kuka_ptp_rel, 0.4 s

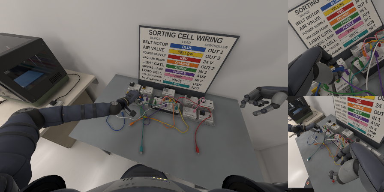R joints -10 133 -39 100 15 68 124, 342 -411 1158, -41 64 -65, 91 36 -23, 16, tips 15 25 124, 15 69 125, 7 44 75, -10 40 66, -22 39 59. L joints 58 40 -95 103 -20 -30 98, 557 20 940, 37 -40 -84, -74 42 -53, 2, tips 16 -35 125, 16 -58 126, 7 -45 64, -10 -43 57, -22 -41 52. Torso joints 790. Base. Head 0 50. Camera 127 0 1496, 64 0 -77, 0 -100 0

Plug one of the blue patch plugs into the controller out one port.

R: PTP_REL {A1 0.03, A2 0.03, A3 -0.02, A4 0.05, A5 0.01, A6 -0.02, A7 0.00}
R: GRIP(16.2)
L: PTP_REL {A1 4.44, A2 -4.05, A3 -1.97, A4 -6.94, A5 -8.24, A6 13.16, A7 -9.14}
L: GRIP(0.3)
L: SET_index({index_x 0.8, index_y 1.6, index_z -1.6})
